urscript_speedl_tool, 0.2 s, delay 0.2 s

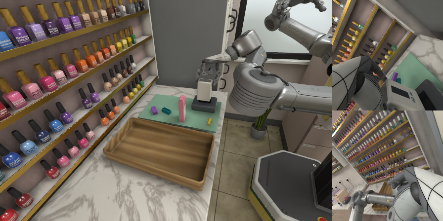R 488 96 691, -30 40 -87, -94 1 33, 104, tips 9 -10 133, 25 112 135, 7 113 135, -11 113 131. L 155 365 694, -34 91 -24, 91 24 -35, 40, tips 12 -11 134, 16 -87 135, 7 -48 68, -11 -47 60. Base. Camera 534, -5 60 80, 100 9 0

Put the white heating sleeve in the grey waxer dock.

speedl(in_tool([0.000, 0.000, 0.000, 0.00, 0.00, 0.00]), a=5) # right
rq_move(0) # right
set_thumb([0.000, 0.000, 0.000]) # right
set_index([0.000, 0.000, 0.000]) # right
set_middle([0.000, 0.000, 0.000]) # right
set_ring([0.000, 0.000, 0.000]) # right
speedl(in_tool([0.002, 0.003, 0.000, 0.00, 0.00, 0.00]), a=5) # left
rq_move(193) # left
set_thumb([0.000, 0.000, 0.000]) # left
set_index([0.000, 0.000, 0.000]) # left
set_middle([0.000, 0.000, 0.000]) # left
set_ring([0.000, 0.000, 0.000]) # left
set_base([0.000, 0.000, 0.00])
